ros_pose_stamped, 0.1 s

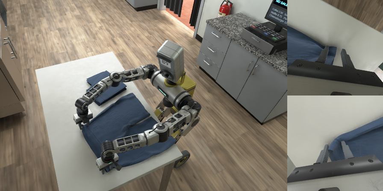R 641 -147 825, 11 0 -99, -99 0 -11, 40. L 652 204 825, 14 1 -99, 99 1 14, 40. Base. Camera 789 707 1937, -41 -56 -72, -82 56 3
right_pose: {position: {x: 0.6407, y: -0.1466, z: 0.8250}, orientation: {x: -0.707, y: 0.705, z: -0.040, w: 0.038}}
right_gripper: {position: 0.0400}
left_pose: {position: {x: 0.6525, y: 0.2037, z: 0.8249}, orientation: {x: 0.703, y: 0.708, z: 0.051, w: 0.047}}
left_gripper: {position: 0.0398}
base: {forward: 0.0000, left: 0.0000, turn_left: 0.000}

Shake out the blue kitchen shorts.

right_pose: {position: {x: 0.6407, y: -0.1467, z: 0.8290}, orientation: {x: -0.707, y: 0.705, z: -0.036, w: 0.040}}
right_gripper: {position: 0.0550}
left_pose: {position: {x: 0.6515, y: 0.2035, z: 0.8289}, orientation: {x: 0.703, y: 0.708, z: 0.051, w: 0.048}}
left_gripper: {position: 0.0548}
